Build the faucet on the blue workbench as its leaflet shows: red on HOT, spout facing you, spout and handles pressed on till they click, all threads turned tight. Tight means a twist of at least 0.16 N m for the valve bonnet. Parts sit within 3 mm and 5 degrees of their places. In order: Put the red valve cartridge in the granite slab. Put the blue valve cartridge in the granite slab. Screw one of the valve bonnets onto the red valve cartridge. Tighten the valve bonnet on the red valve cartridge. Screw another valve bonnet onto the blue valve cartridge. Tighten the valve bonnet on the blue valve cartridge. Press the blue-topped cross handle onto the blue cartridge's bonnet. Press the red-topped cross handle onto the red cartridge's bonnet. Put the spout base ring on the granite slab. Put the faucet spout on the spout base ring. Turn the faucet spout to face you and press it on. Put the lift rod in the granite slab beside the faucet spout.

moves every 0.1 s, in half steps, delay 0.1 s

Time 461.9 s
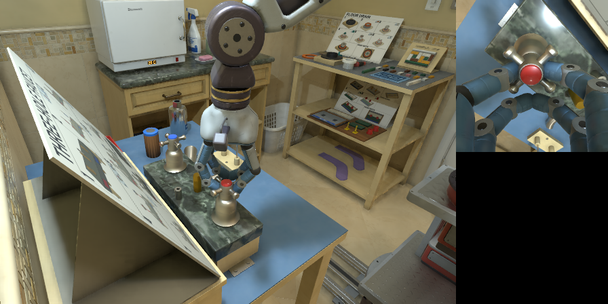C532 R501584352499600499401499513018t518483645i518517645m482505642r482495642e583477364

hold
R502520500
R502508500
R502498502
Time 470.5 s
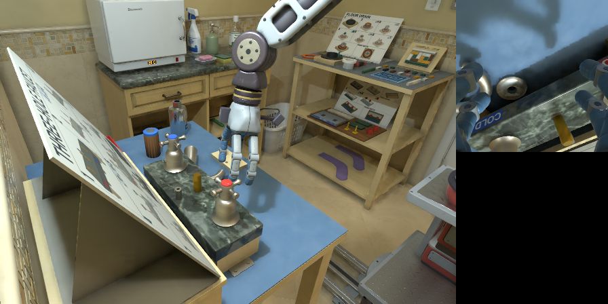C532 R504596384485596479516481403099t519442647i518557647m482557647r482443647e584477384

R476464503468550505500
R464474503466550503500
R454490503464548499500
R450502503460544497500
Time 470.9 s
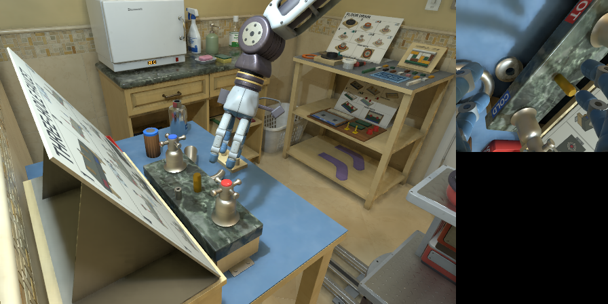C532 R498589384472589465482460410100t519442647i518558647m482558647r482443647e588474387

R454518503458544497500
R464528505460544497500
R478540503460544495500
R490548502462540497500
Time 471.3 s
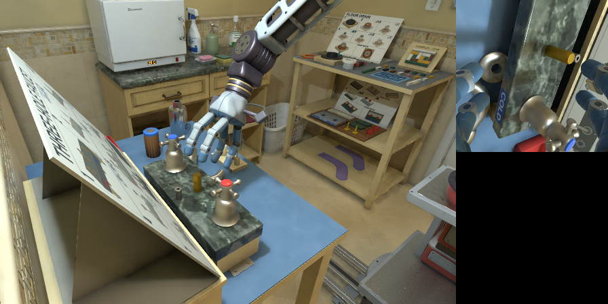C532 R489593384461578452456438435100t519442647i518558647m482558647r482443647e582480393

R498546500470534497500
R500536500478524499500
R502520500488514500500
hold
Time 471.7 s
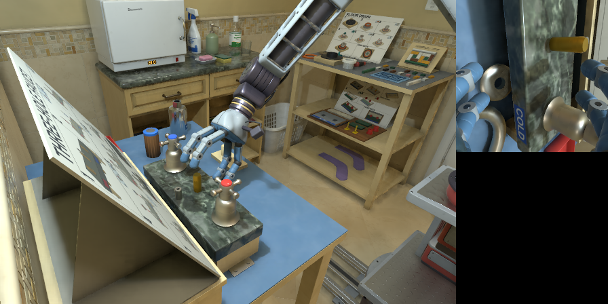C532 R488601384452569446443428460100t519442647i518558647m482558647r482443647e577486397

R500500500500500500500
hold
R500500500
R498500498
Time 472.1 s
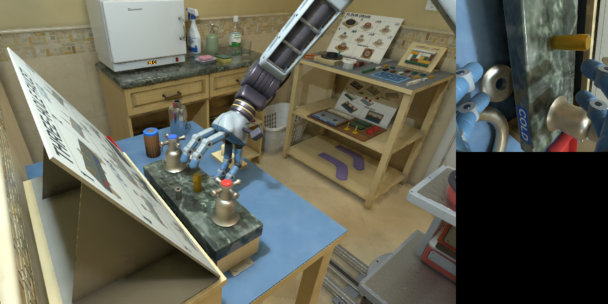C532 R488601384451568446443428461100t519442647i518558647m482558647r482443647e577486398

R486508486500494500500
R473516477500490500500
R469518473500492500500
R473512479
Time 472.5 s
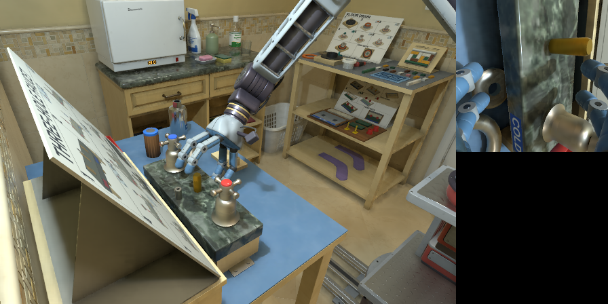C532 R485603381454569444444428458100t519442647i518558647m482558647r482443647e574489397

R482514487
R488516494
R490512498
hold
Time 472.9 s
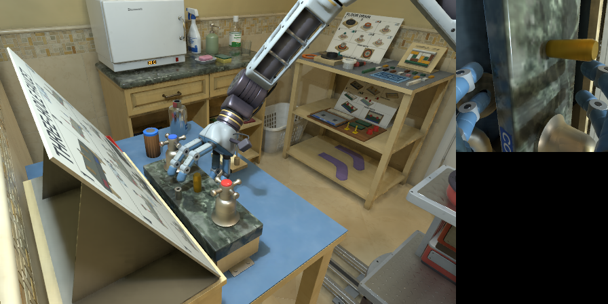C532 R482606379453568444445428458100t519442647i518558647m482557647r482444647e571492396

hold
Rr500496499
Rm500501499
R504500500500504500500r500495499
R508500502500508500500
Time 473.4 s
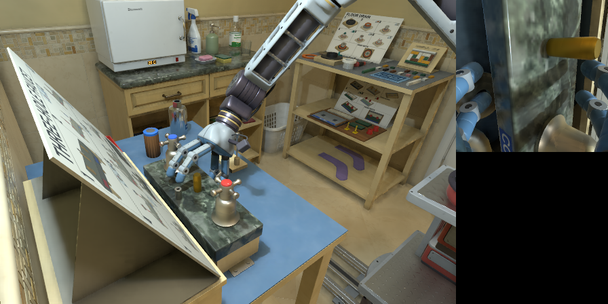C532 R481606379453568444445428458100t519442647i518558647m482557647r482445647e570492396

R516500504500516500500m500502500r500494499
R520500505498522500500m500501500
R526500507498528500500r500495499
R528502509500532500500m500499500
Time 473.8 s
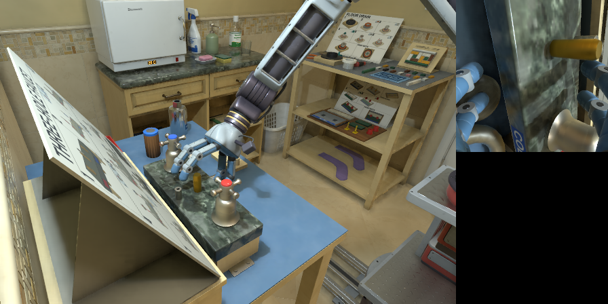C532 R484606380447568450440428466100t519442647i518558647m482559646r482442647e573489395

R532500509500536500500
R534500511500538500500
R536500513500538500500
R536502511500536500500
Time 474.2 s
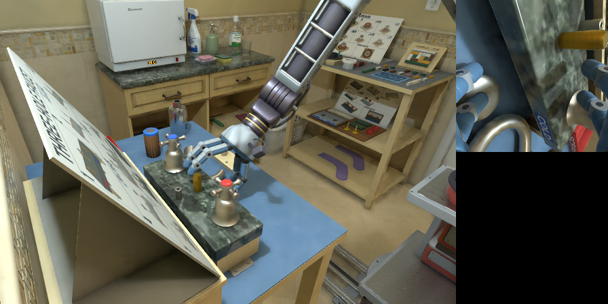C532 R491606382436568465433428482100t519442647i518558647m482558646r482441646e578483392

R538502509500522500500
R538502507
R532500505500502500500
R524500501
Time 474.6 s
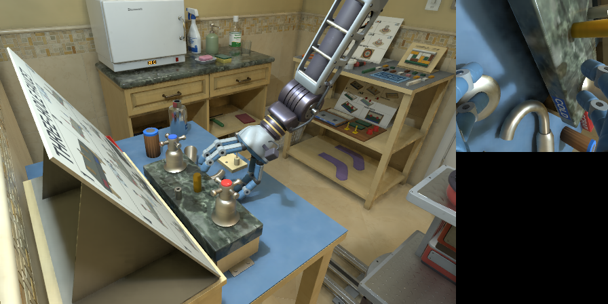C532 R498606385432568474431428491100t519442647i518558647m482558646r482442646e582479390

R516500502r500496500
R510502502
hold
hold
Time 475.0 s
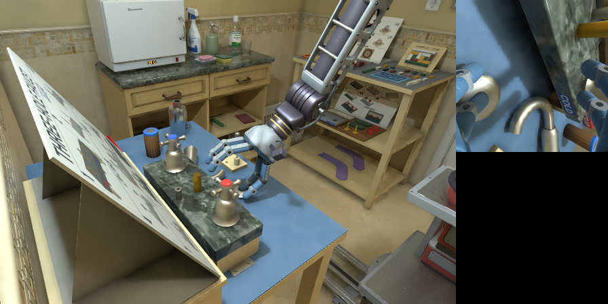C532 R501606385432568474431428491100t519442647i518558647m482558646r482442647e584478390

hold
R504486502502500496500t500503500i500497500m500495501r500501500
R506472504504498492500t500507500i500494500m500492501r500506500
R508472506506498486500t500509500i500491500m500489500r500510500
R510488508509496478500t500509500i500489500m500489499r500511500
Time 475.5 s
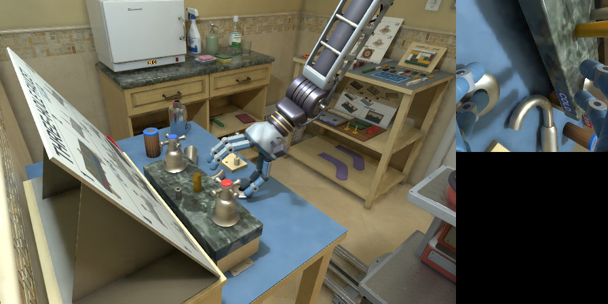C532 R502603385434570475429430490094t519446647i518555647m482554647r482444647e587476390

R510498510511496474500t500507500i500489496m500489494r500511497
R510504510511496472500t500505499i500489491m500489490r500511492
R508508510511498474500t500505496i500495495m500495494r500507493
R508510508511498476500t500506493i500496494m500497495r500504494
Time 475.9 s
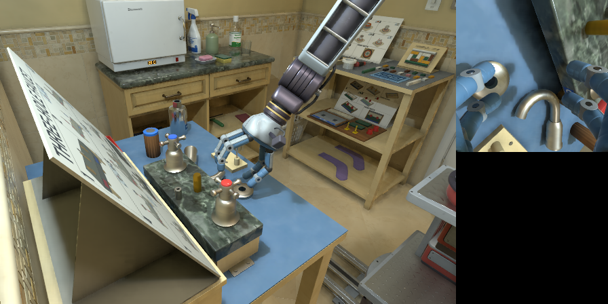C532 R505603387447582478419444484069t519456646i518541643m482539641r482459644e590473388

R506514504511498476500i500497496r500503496
R506516502511496474500t500504494r500502497
R504518504511496474500t500509499i500488498m500488497r500513497
R504520506513498474500t500501498i500500499m500500499r500500499
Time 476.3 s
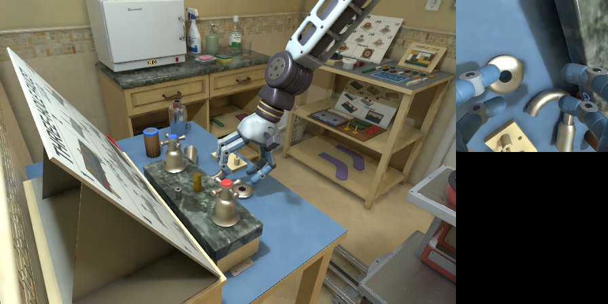C532 R507605388463591484411460478057t518462639i518536637m482536636r482464637e588474386

R504520504513498472500t500503500i500494498m500495499r500505498
R506520504513496472500t500496499i500506500m500506501r500494500
R506520504513496472500t500498498
R504518502511498474500i500505501
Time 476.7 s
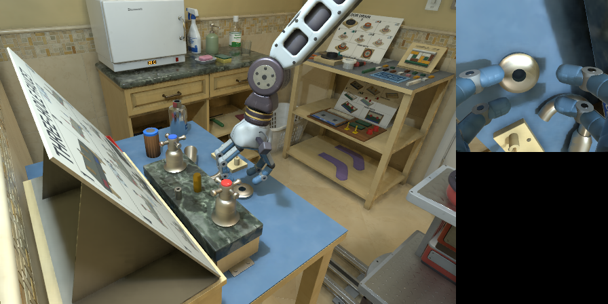C532 R508610389481598492406480473049t518466638i518531635m482531635r482469635e582478384

R502516504509498478500
R504512504507498482500
R502508500506498488500
hold
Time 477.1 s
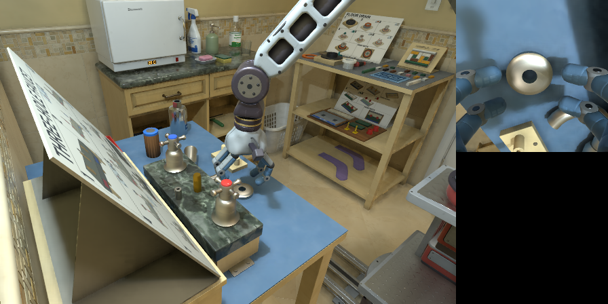C532 R509613390498600499404497471056t518464636i518536636m482536636r482464636e577483382

R500502500
hold
hold
R500518500
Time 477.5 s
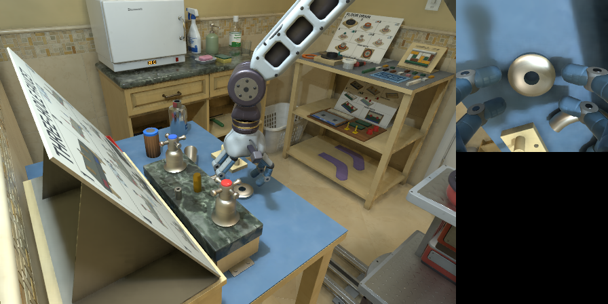C532 R510614390500600500405500470056t518464636i518536636m482536636r482464636e576484382

R500536500
R500544500
R502534502
R502520502
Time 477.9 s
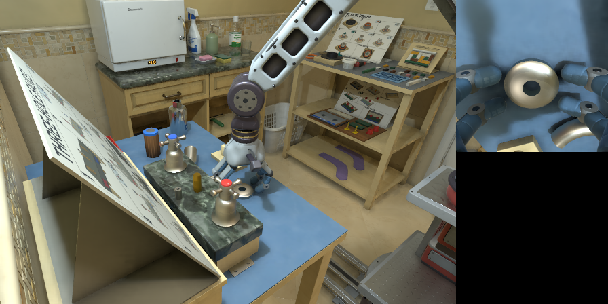C532 R510620390500600500405500470056t518464636i518536636m482536636r482464636e573487382

R502508500
R502508500t500501500
hold
Rt500502498i500498498m500498498r500502498
Rt500506495i500495495m500495495r500505495
Rt500509496i500491496m500491496r500508496
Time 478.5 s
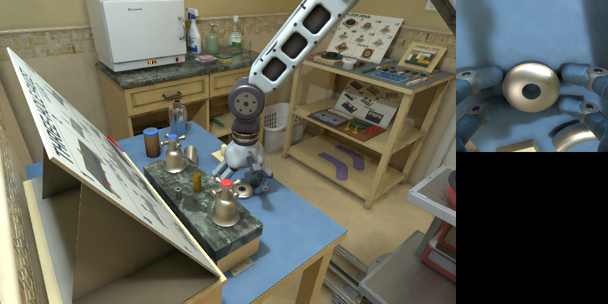C532 R510621390500600500405499470053t518466634i518535634m482535634r482466634e572488383

Rt500509498i500490498m500490498r500510498
Rt500499502i500501499m500497499r500503499
Rt500495503i500497499m500498499r500502499
Rt500498501i500493497m500494497r500505497
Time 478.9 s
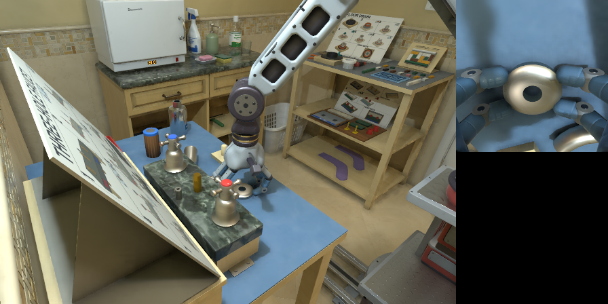C532 R510622390500600500404500470044t518471633i518531631m482529632r482471631e571488383

Rt500502500i500490496m500491496r500509496
R500500500t500504499m500492497
R500490500i500493498
R500476500
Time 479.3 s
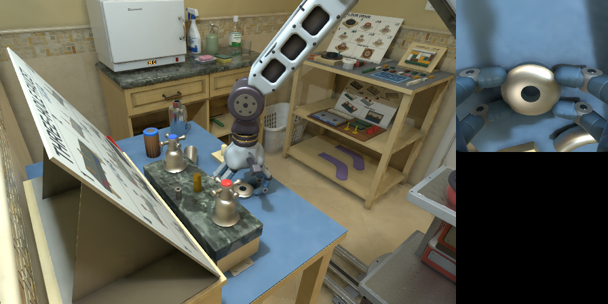C532 R510622390500600500405500470042t519470633i518528630m482528630r482471631e571488383

R498460498500504500500m500493498r500510497
R496450496500510500500
R488434492500528500500
R482422487500548500500
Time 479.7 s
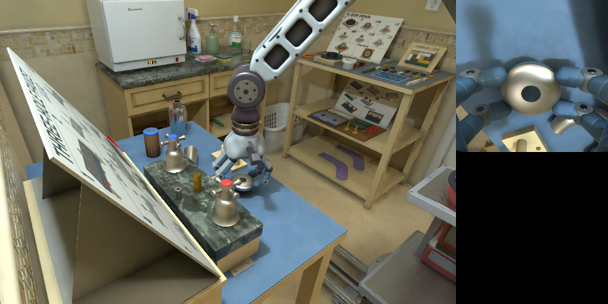C532 R509613390500600500403500475042t519470633i518528630m482528630r482471631e575484382

R477414481500560500500
R473414479502564500500
R467426473502566500500r500509497
R459442465500566500500
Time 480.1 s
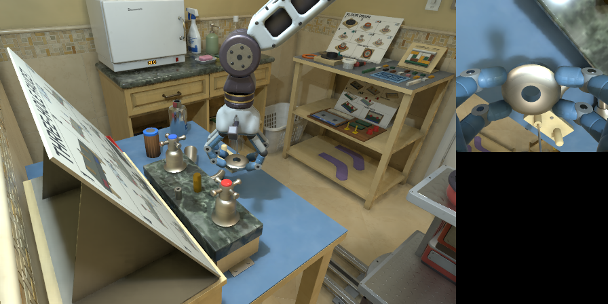C532 R504596386500600500402500518042t519470633i518528630m482528630r482471631e581479379

R449466457500564500500t500504499
R443482454500560500500m500493498
R447494458500548500500
R461498467500536502500
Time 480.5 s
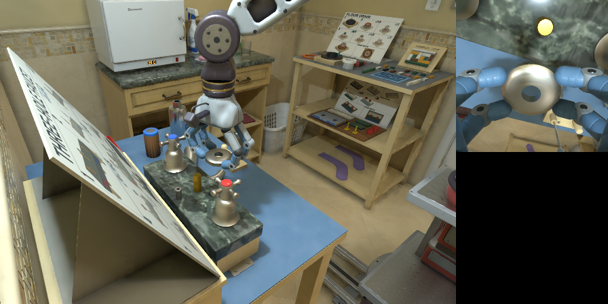C532 R494589377500600500419500558042t519470633i518528631m482528630r482471631e578481375

R477500481500520502500
R492500492
hold
hold
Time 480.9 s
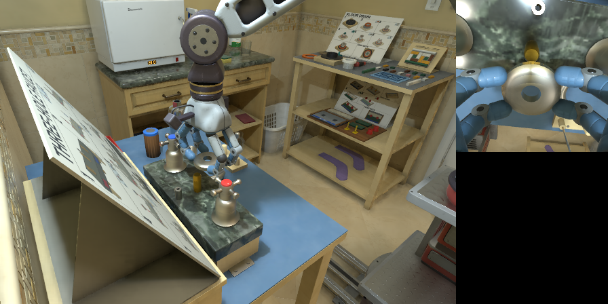C532 R490589373500600500427499568042t519470633i518528631m482528630r482471631e575484373

R488506488498500500500
R477510479
R473514475496500498500
R479510479
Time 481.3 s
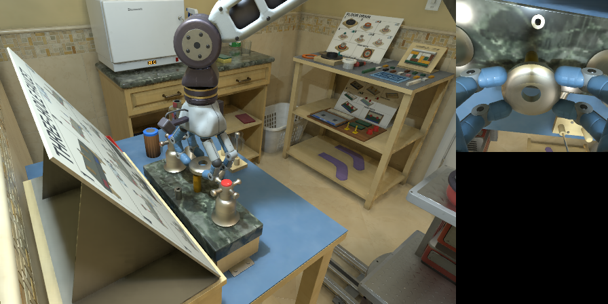C532 R487591370500600499427500568042t519470633i518528631m482528630r482471631e573486372

R486510486
R496506494
R500504500
R500508500
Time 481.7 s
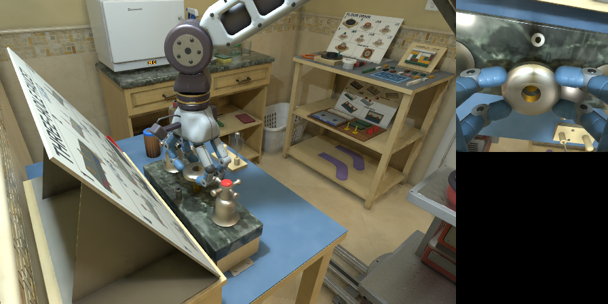C532 R485592368500600498427502568042t519470633i518528631m482528630r482471631e570489371

R500518500
R500530500
R500536500
R498538500
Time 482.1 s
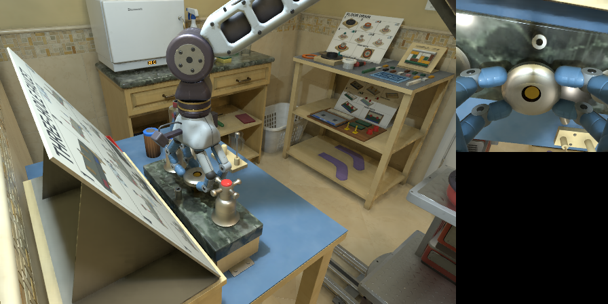C532 R485596368499600499427501568042t519470633i518529631m482528631r482471631e569490371

R498544502t500502501i500491497m500491497r500509497
R500536502
R500514500
R500506500498498498500t500503499m500492497r500510496
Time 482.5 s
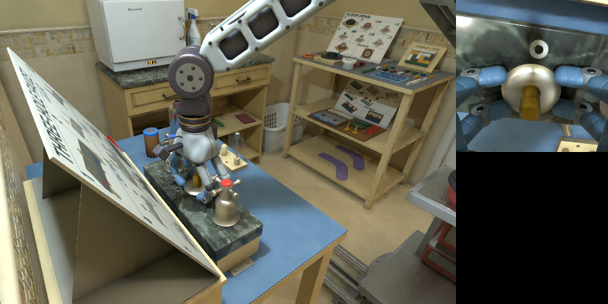C532 R485603368500600498427501568042t519470634i518528631m482528631r482471631e567493371

hold
hold
Rt500503498i500494498m500494498r500507497
Rt500501500i500498499m500498499r500503499
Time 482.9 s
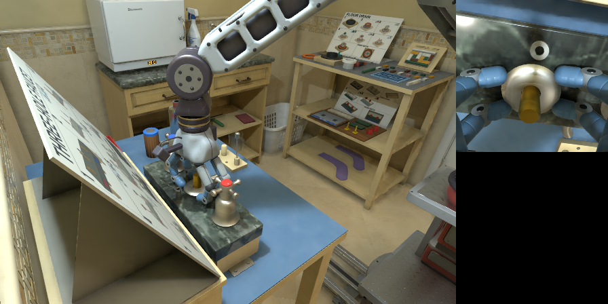C532 R485603368501600497426502567042t519470633i518528631m482528631r482471631e566493371

Rt500500501i500501500m500501500r500500501
Rt500499502r500499500
Rt500498503i500501500m500501500r500499500
Rt500497504i500501500m500501500r500499500
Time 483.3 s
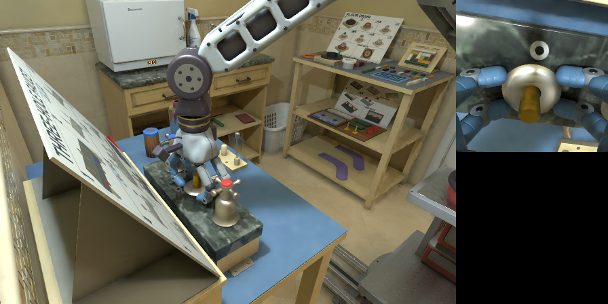C532 R485603368501600497426502568044t519470633i518530631m482529631r482470631e566493371

Rt500495506i500503500m500503500r500497501
Rt500494506i500504502m500504501r500496502
R502506498502502500500i500503502r500497502
Rt500495502
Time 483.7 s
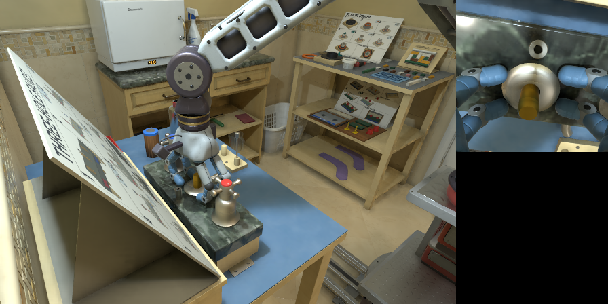C532 R484602368500600497426502568047t519470637i518533632m482532631r482466633e566493372

Rt500495501
Rt500494500
hold
R502506500t500493501
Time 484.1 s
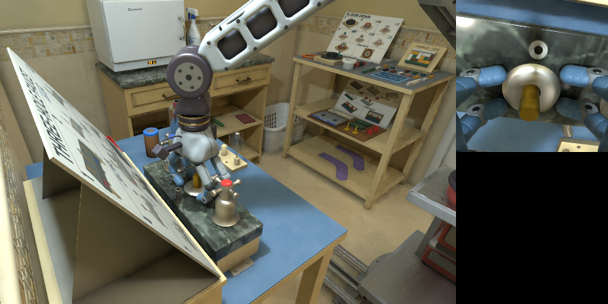C532 R485603368500600497427502568049t518469635i518534633m482533632r482465634e566493371

hold
hold
Rt500495501
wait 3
Rt501498502
hold
Rt500499502
hold
Rt500499502
hold
Rt500499502
hold
hold
Rt500500501
hold
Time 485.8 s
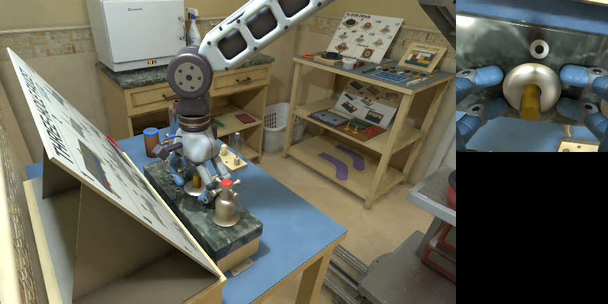C532 R485602368501600497427502568052t519466635i518534633m482533632r482465634e566493371

hold
hold
hold
Rt500500502
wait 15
R500504500
R500486500
R500464500t500500501
R500438500t500499502i500502503m500502503r500498503
R498424500t500499501m500504504
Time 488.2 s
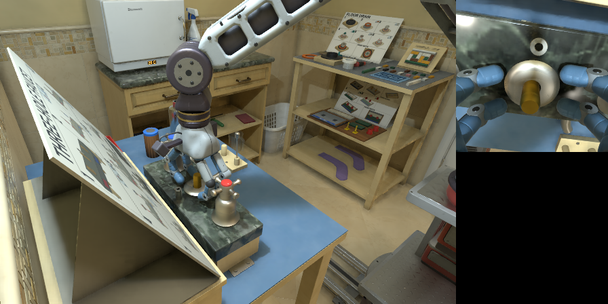C532 R485599368501600498427502568052t519466636i518534633m482532632r482465634e567492371

R498412500t500500499m500505504r500499502
R498420498t500499499m500502502
R500430500t500499499
R500446500
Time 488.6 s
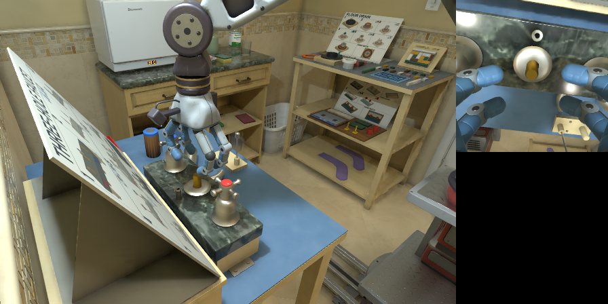C532 R485583368500600498427502568054t519466636i518536636m482537636r482464636e572486371

R500470500
R500490500
hold
hold
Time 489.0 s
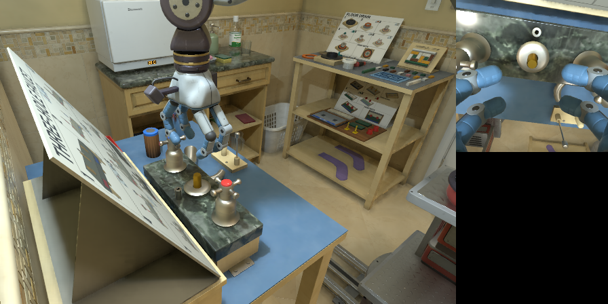C532 R485576368500600498427502568055t519465636i518536636m482536636r482464636e574484371

Rt500499500
R500500500t500494504i500505505m500505504r500495504
Rt500483509i500517510m500516509r500483509
Rt500474510i500528510m500528510r500472510
Rt500471506i500525506m500525506r500475506
Rt500482502i500520501m500520501r500480501
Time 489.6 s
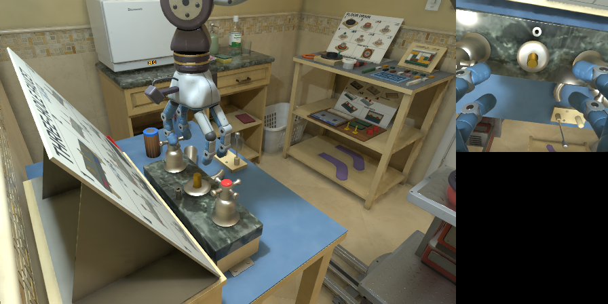C532 R485576368501600498427502568092t519446645i518554646m482554646r482446645e574484371

Rt500490499
hold
hold
R495490524500490500500t500505500i500498500m500498500r500502500
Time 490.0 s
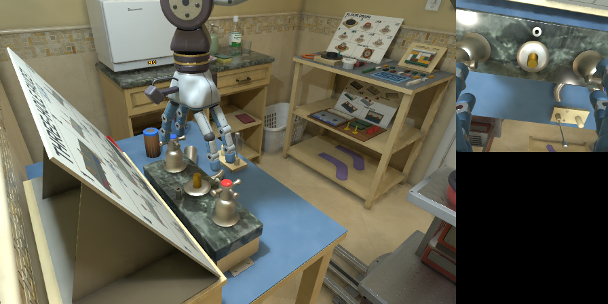C532 R485576368501600498427502568126t519427647i518574646m482574646r482426646e574484371

R489482550502478500500t500511500i500494500m500494500r500506500
R484486574504472500500t500512500i500491500m500491500r500509500
R482496583504470500500t500509500i500490500m500490500r500510500
R481500589504470500500t500506500i500490500m500490500r500510500
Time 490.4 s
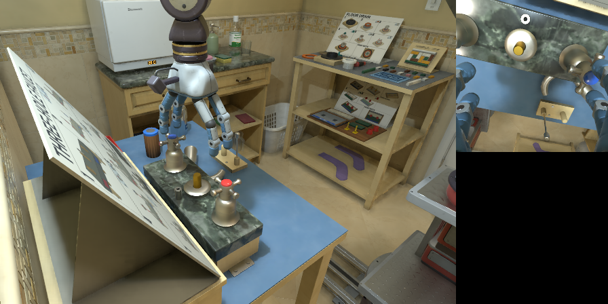C532 R483573377501600499419501558115t519437647i518567647m482568647r482432647e573485375

R481500589504470500500t500505500i500490500m500490500r500510500
R483510587504468500500t500504500i500490500m500490500r500510500
R482520585504468500500t500505500i500489500m500489500r500511500
R484540574504468500500t500506500i500489500m500489500r500511500
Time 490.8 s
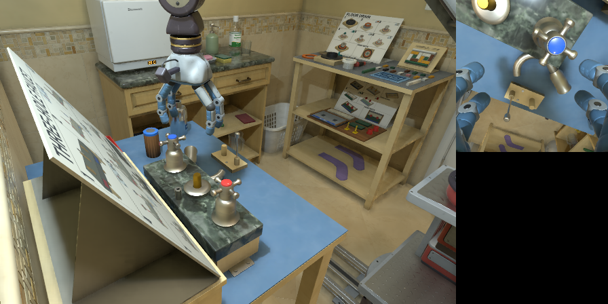C532 R479574395501600502408500539094t519444647i518555647m482555647r482445647e570490383

R488558564504466500500t500507500i500489500m500489500r500511500
R490570554504468502500t500507500i500489500m500489500r500511500
R491574546504470502500t500508500i500489500m500489500r500512500
R491578544504470500500t500508500i500495500m500495500r500505500
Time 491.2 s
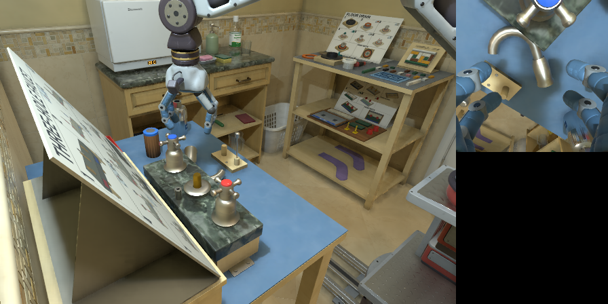C532 R476584409500600505401499516073t519452647i518541647m482541647r482458647e565496389

R491576542504470500500t500508500i500495500m500495500r500505500
R493566536504474502500t500504500
R495550528504480502500t500505500
R496528516502488500500t500505500
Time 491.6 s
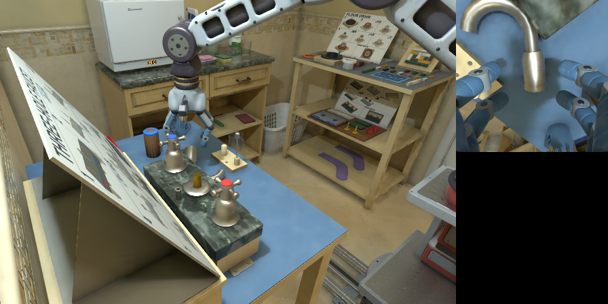C532 R474600418498600507400498496056t519462647i518534647m482534647r482466647e561503393

Rt500504499i500495499m500495499r500505499
Rt500501500i500499500m500499500r500501500
Rt500501500i500501500m500501500r500499500
R500504500
R500516502
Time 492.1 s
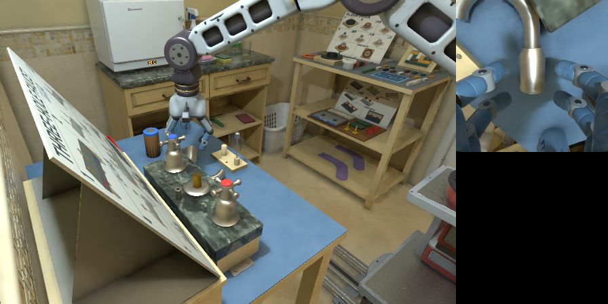C532 R474603420498600508400499490050t519466647i518532647m482532647r482468647e560505394

R500532504502502500500
R498540504504502500500
R498540504504500502500
R498536504504500502500
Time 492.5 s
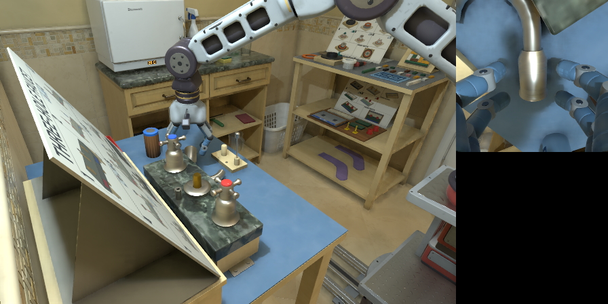C532 R474609421498600509400499491050t519467647i518533647m482533647r482467646e559508395

R500532504
R500520502
hold
hold
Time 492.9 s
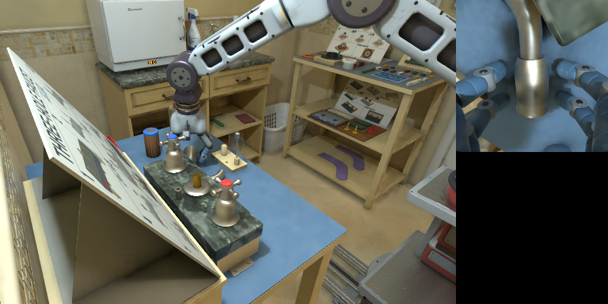C532 R473615422497599511400498491050t519467647i518533647m482533647r482467646e557510395

hold
Rt500504500i500497500m500497500r500503500
Rt500507500i500493500m500493500r500507500
Rt500510500i500490500m500490500r500510500
Rt500510500i500489500m500489500r500511500
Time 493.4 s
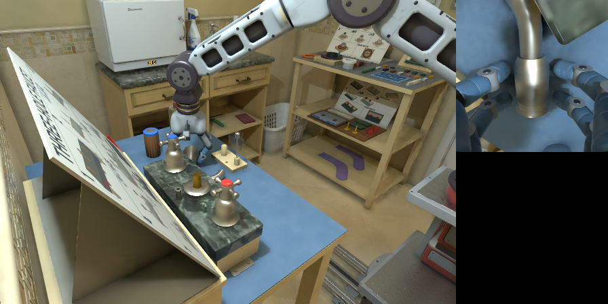C532 R473615422497599511400498491040t519472647i518529647m482529647r482471647e557510395

Rt500502500i500498500m500498500r500501500
Rt500510496i500486495m500485495r500514495
Rt500521491i500471487m500471487r500529487
Rt500527487i500463481m500463481r500537481
R504490502t500526488i500464482r500536483
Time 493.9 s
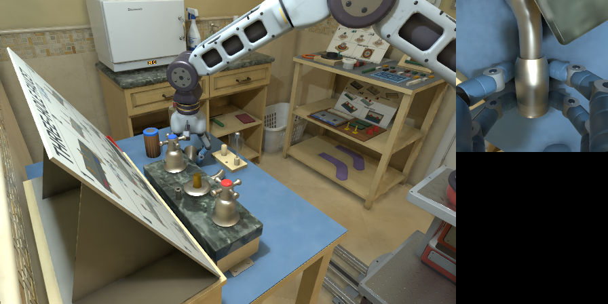C532 R473615422497599511400498491030t519477646i518523646m482523646r482477646e557510395

R510470508r500535483
R512438510m500464483
R506408506
R502388502498504498500
